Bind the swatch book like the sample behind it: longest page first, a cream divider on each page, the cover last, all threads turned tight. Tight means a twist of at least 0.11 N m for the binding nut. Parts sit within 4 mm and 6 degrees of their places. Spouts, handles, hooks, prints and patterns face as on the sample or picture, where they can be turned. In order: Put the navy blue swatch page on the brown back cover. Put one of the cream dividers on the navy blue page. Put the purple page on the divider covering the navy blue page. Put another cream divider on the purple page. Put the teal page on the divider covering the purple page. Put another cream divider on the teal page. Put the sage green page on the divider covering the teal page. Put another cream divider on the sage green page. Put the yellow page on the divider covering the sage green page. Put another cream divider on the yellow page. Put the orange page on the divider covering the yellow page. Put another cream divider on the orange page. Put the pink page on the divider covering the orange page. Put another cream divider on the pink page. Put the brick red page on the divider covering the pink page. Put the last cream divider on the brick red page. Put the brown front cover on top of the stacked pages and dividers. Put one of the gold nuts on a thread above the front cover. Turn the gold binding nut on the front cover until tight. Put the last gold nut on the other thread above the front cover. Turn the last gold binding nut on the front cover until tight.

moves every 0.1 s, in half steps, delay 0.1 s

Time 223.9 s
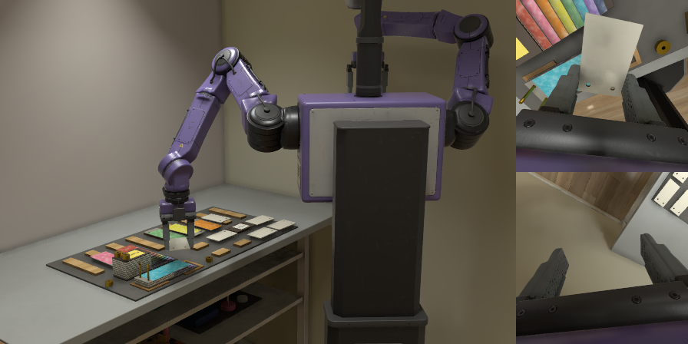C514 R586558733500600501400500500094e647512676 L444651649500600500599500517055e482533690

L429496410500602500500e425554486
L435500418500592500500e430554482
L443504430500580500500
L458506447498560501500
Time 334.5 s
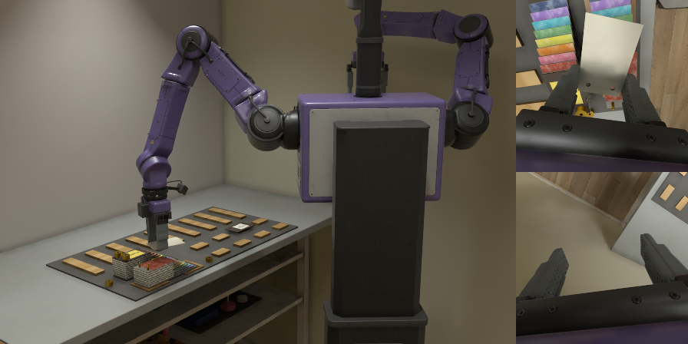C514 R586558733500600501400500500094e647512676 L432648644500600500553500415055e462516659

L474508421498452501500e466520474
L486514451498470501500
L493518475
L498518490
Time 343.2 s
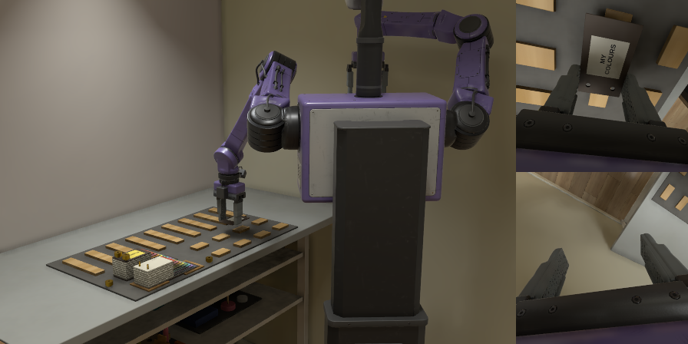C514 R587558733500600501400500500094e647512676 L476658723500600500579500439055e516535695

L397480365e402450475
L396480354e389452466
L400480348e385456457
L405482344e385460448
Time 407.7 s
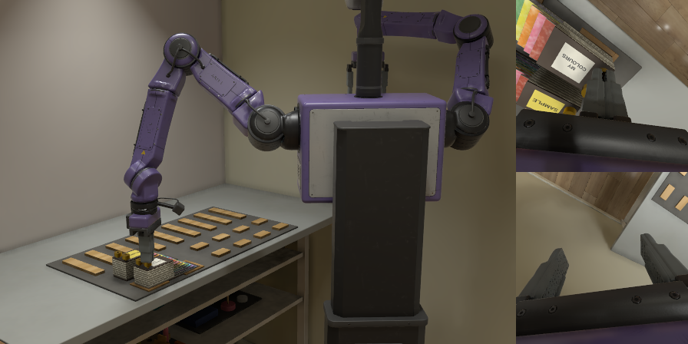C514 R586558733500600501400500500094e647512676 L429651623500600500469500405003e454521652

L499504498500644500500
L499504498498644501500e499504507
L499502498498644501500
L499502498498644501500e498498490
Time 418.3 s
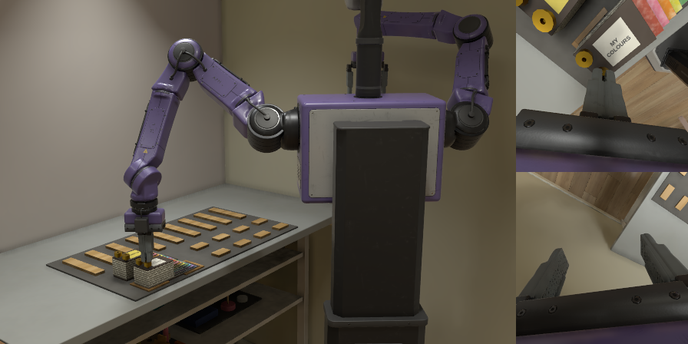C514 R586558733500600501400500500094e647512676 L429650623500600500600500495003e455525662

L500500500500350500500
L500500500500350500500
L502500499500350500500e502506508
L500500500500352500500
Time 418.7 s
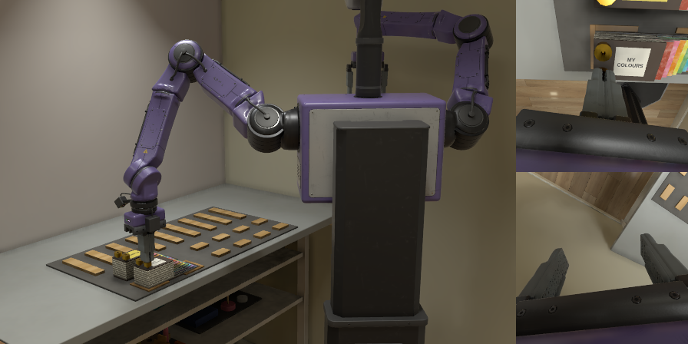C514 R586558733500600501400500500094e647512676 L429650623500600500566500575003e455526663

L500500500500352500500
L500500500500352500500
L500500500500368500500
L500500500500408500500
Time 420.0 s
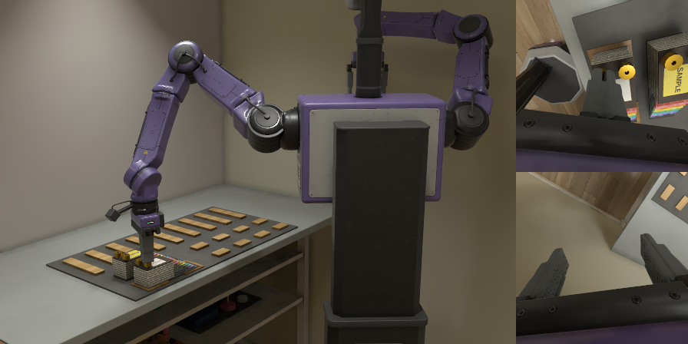C514 R586558733500600501400500500094e647512676 L429651623500600500456500590003e455527663

L500504500500622500500
L500504500500640500500
L500504500500646500500
L500504500500650500500e498500496
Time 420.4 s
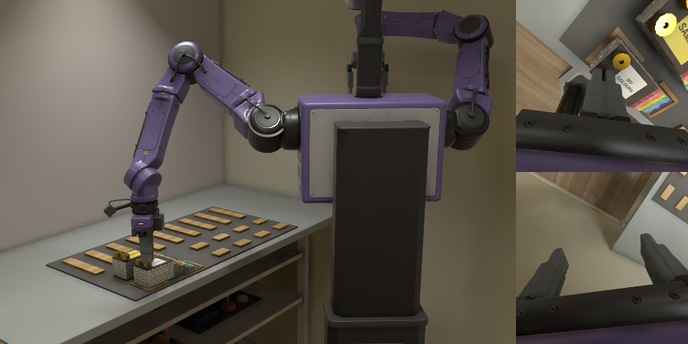C514 R587558733500600501400500500094e647512676 L429651623500600500516500599003e455527664

L500504500500650500500
L500504500500650500500
L500504500500650500500e496500497
L500504500500650500500
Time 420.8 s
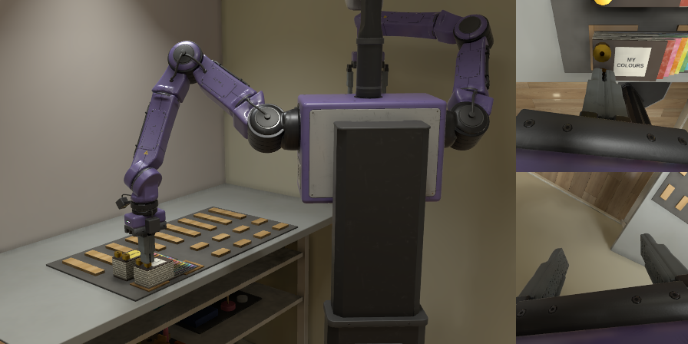C514 R587558733500600501400500500094e647512676 L429651623500600500582500558003e455527663

L499504498500650500500
L500504500500650500500
L499504498500650500500e497500495
L499504498500650500500
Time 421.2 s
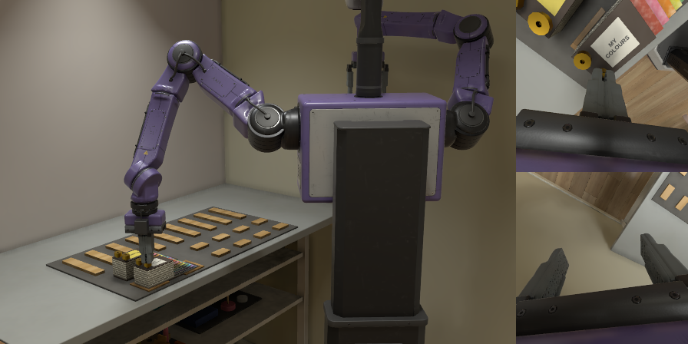C514 R587558733500600501400500500094e647512676 L429651623500600500598500481003e455526662

L499504498500650500500
L500504500500650500500
L500504500500650500500e497496493
L500504500500650500500
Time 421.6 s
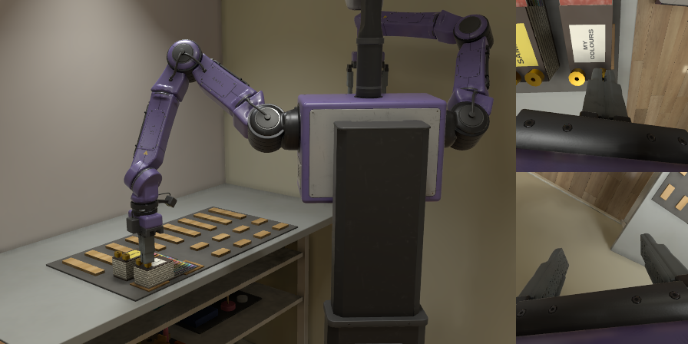C514 R587558733500600501400500500094e647512676 L429651623500600500555500416003e454526661

L500504500500650500500
L500504500500650500500
L500504500500650500500e497496488
L500504500500650500500
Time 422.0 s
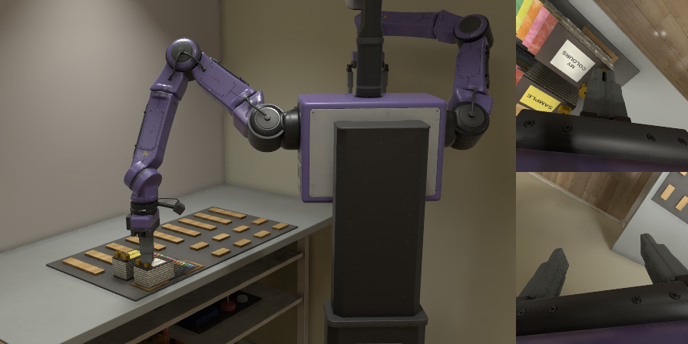C514 R586558733500600501400500500094e647512676 L429651623500600500478500402003e454525660

L500504500500650500500
L500504500500650500500
L500504500500650500500e496492482
L500504500500650500500
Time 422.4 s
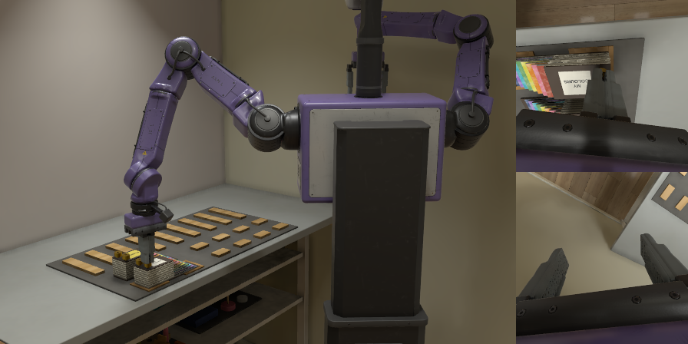C514 R586558733500600501400500500094e647512676 L429651623500600500415500448003e454524657

L500504500500650500500
L500504500500646500500
L500502500500634500500e495480447
L500502500500618500500
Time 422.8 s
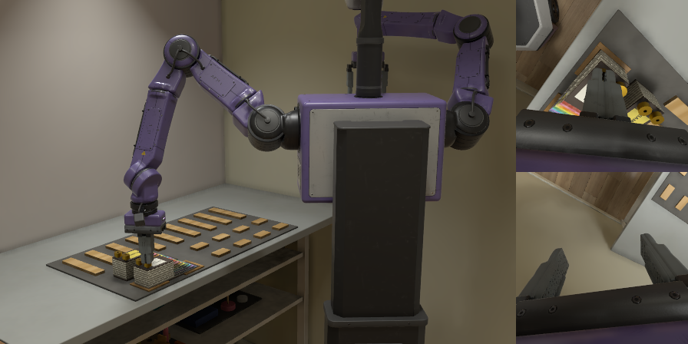C514 R586558733500600501400500500094e647512676 L429651623500600500403500524003e454522654

L500502500500602500500
L500498500500574500500
L500492500500538500500
L500492500500478500500
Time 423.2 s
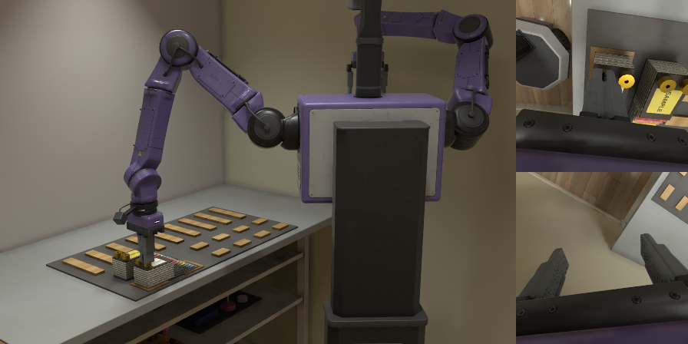C514 R586558733500600501400500500094e647512676 L429651623500600500428500570003e453518641

L498492501500422500500
L501496502500382500500
L500498500500362500500e502516561
L500500500500354500500e503526582
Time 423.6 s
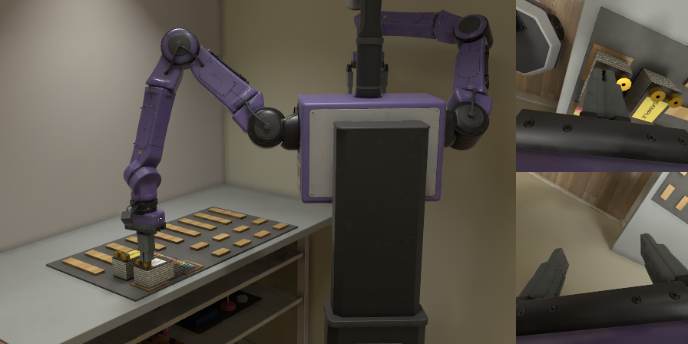C514 R586558733500600501400500500094e647512676 L429650623500600500408500538003e454517642

L500502500500352500500e503530582
L498502501501352502500
L500500500501352502500
L500500500500352500500e504516531
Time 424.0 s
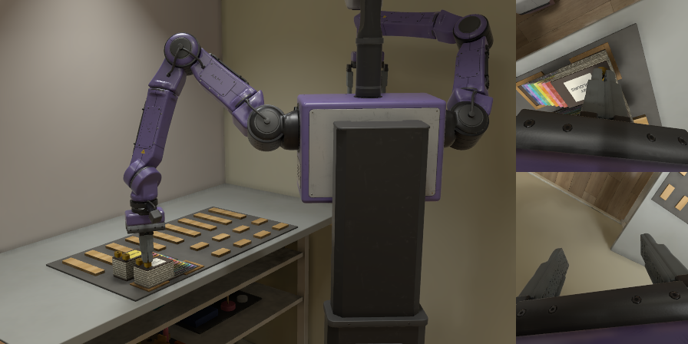C514 R586558733500600501400500500094e647512676 L429650623500600500408500461003e454521653

L501500497500352500500
L500500500500352500500
L500500500500352500500
L501500502500352500500e500512520
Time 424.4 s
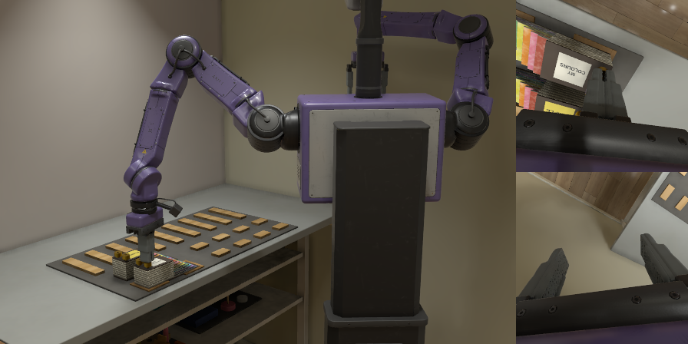C514 R586558733500600501400500500094e647512676 L429650623500600500464500407003e455523657

L500500500500352500500
L500500500500350500500
L500500500500350500500
L500500500501350502500e501508513
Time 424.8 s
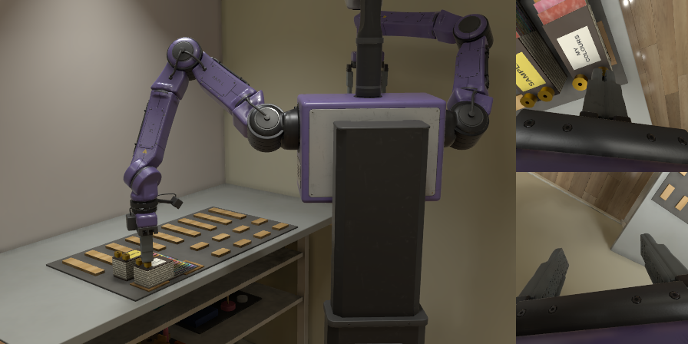C514 R586558733500600501400500500094e647512676 L429650623500600500542500409003e455524660

L500500500501352502500
L502500499500352500500
L502500499500352500500
L500500500500350500500e502506508
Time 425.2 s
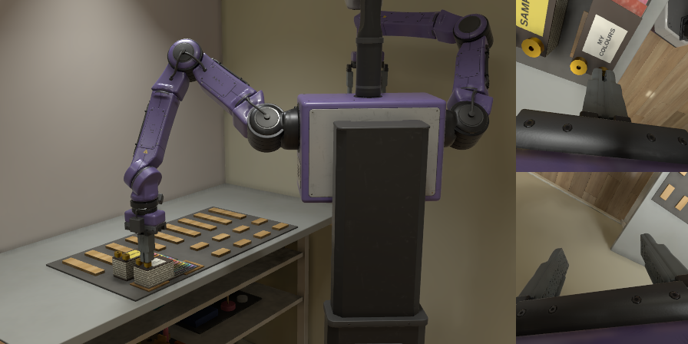C514 R586558733500600501400500500094e647512676 L429650623500600500591500458003e455526662

L500500500500350500500
L500500500501350502500
L500500500501352502500e501506506
L500500500500352500500
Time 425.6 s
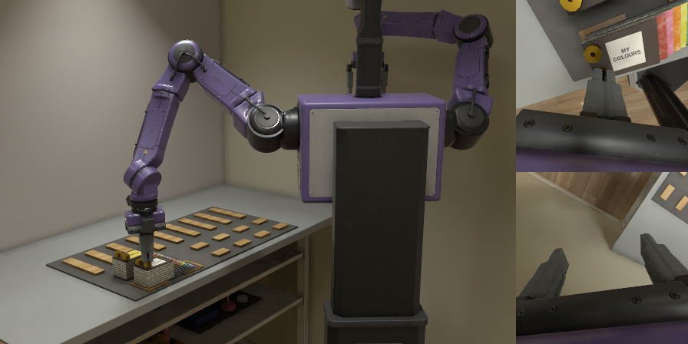C514 R586558733500600501400500500094e647512676 L429650623500600500589500545003e455526663

L500500500500352500500
L500500500500352500500
L500500500500350500500
L500500500500350500500e500504504
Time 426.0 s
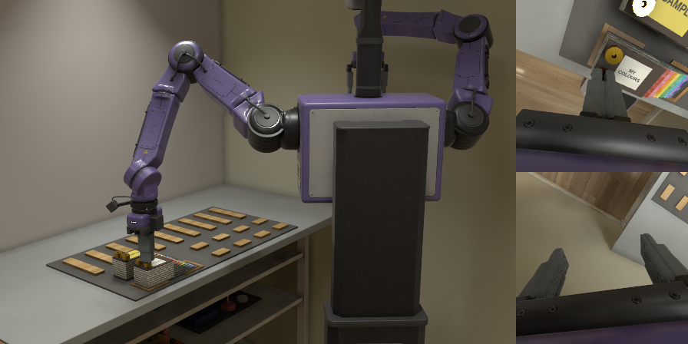C514 R586558733500600501400500500094e647512676 L429650623500600500530500595003e455527664

L500500500500356500500
L500500500500392500500
L500500500500434500500
hold
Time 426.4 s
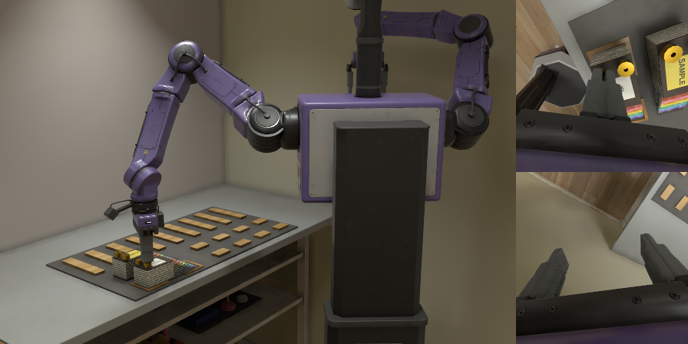C514 R586558733500600501400500500094e647512676 L429650623500600500461500592003e455527664

hold
hold
hold
L502504499
L500508500500508500500
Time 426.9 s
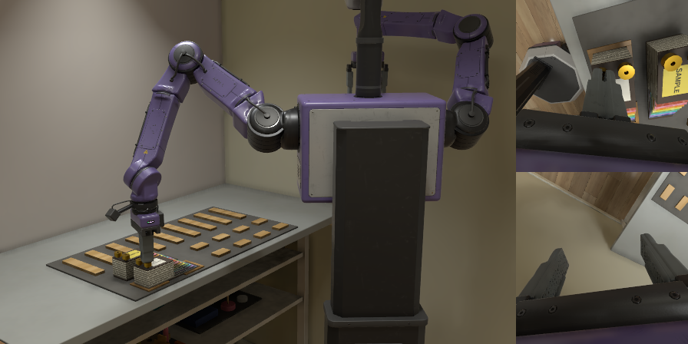C514 R586558733500600501400500500094e647512676 L429650623500600500454500589003e455527664

L500508500500546500500
L500506500500588500500e498504501
L500504500500624500500
L500504500500640500500
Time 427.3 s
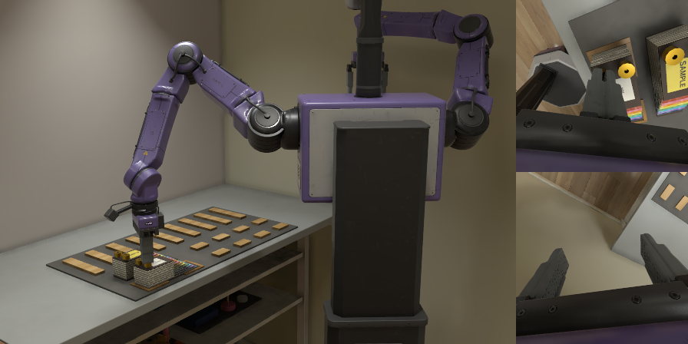C514 R586558733500600501400500500094e647512676 L429651623500600500463500593003e455527664

L500504500500648500500e497504499
L500504500500650500500
L500504500500650500500
L500504500500650500500
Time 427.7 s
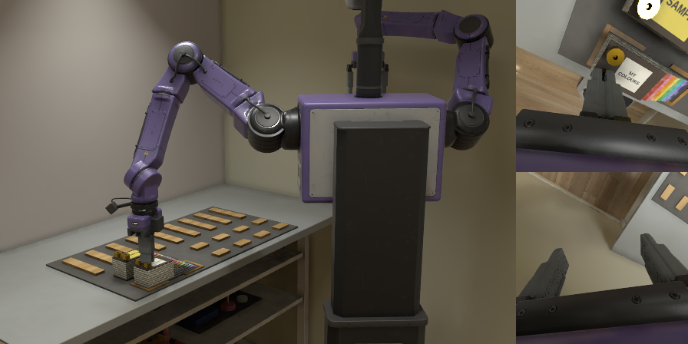C514 R587558733500600501400500500094e647512676 L429651623500600500544500590003e455528664

L499504498500650500500e498500496
L499504498500650500500
L499504498500650500500
L499504498500650500500
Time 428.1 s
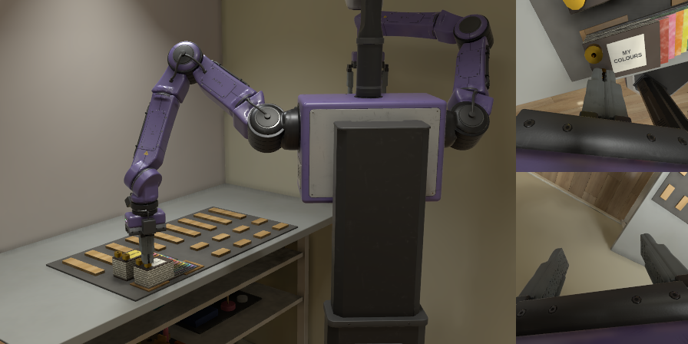C514 R587558733500600501400500500094e647512676 L429651623500600500591500540003e455527663

L499504498500650500500e496500497
L499504498500650500500
L499504498500650500500
L499504498500650500500
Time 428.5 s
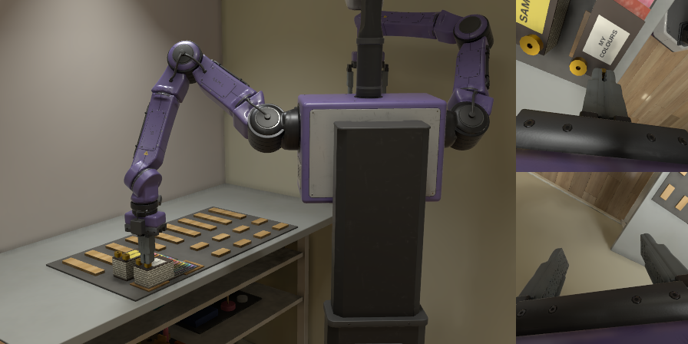C514 R587558733500600501400500500094e647512676 L429651623500600500589500453003e455527662

L499504498500652500500
L499504498500650500500e498498496
L498504501500650500500
L498504501498650501500
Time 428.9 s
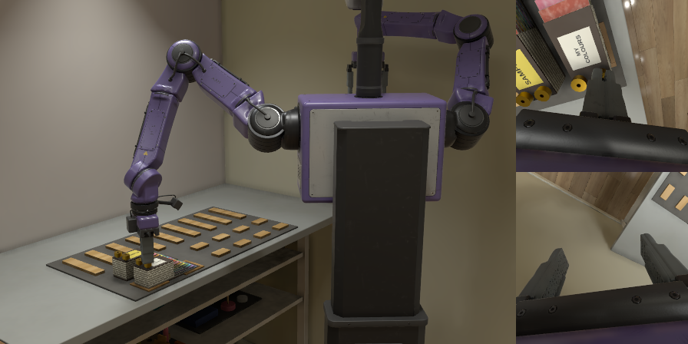C514 R587558733500600501400500500094e647512676 L429651623500600500528500404003e454526661

L498504501498652501500
L500504500500652500500e498496490
L500504500500650500500
L500504500500650500500
